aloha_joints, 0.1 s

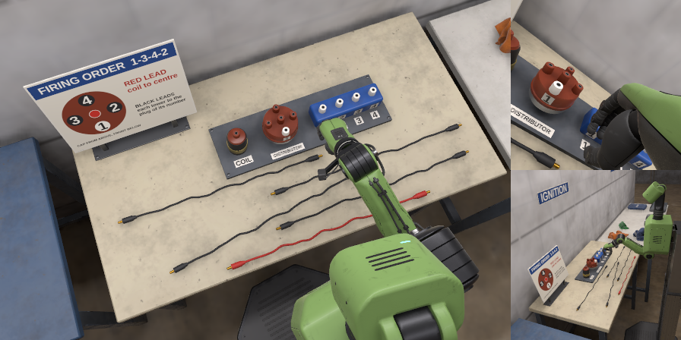R joints -4 17 132 -85 18, 448 -245 129, 11 -10 -99, 97 -19 13, 17, tips 16 31 123, 23 63 124, 6 64 124, -10 40 65. Torso joints 849. Base. Camera 140 136 1242, 28 -15 -95, -47 -88 0
[-0.064, 0.292, 2.295, -1.491, 0.309, 0.18, 0.016, 0.031, 0.123, 0.023, 0.063, 0.124, 0.006, 0.064, 0.124, -0.010, 0.040, 0.065, 0.849, 0.000, 0.000, 0.000]

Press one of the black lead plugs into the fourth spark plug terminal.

[0.016, 0.224, 2.218, -1.578, 0.186, 0.14, 0.015, 0.031, 0.123, 0.023, 0.063, 0.124, 0.006, 0.064, 0.124, -0.010, 0.040, 0.065, 0.849, 0.000, 0.000, 0.000]
